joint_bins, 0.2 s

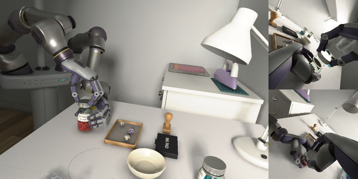R joints -15 69 33 4 54 -41, 718 -38 119, 0 0 -100, 64 77 0, 40, tips 16 25 136, 25 80 138, 6 83 137, -14 76 133. L joints -9 73 87 -25 -51 75, 724 -39 54, 31 -93 -20, -95 -32 1, 47, tips 17 -18 137, 25 -81 138, 5 -83 138, -15 -85 134. Camera 1306 -309 374, -73 61 -31, 62 78 9

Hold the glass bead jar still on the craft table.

129 128 131 128 125 127 61 128 128 128 128 128 128 128 128 128 128 128 128 128 128 128 128 128 128 78 128 128 128 128 128 128 128 128 128 128 128 128
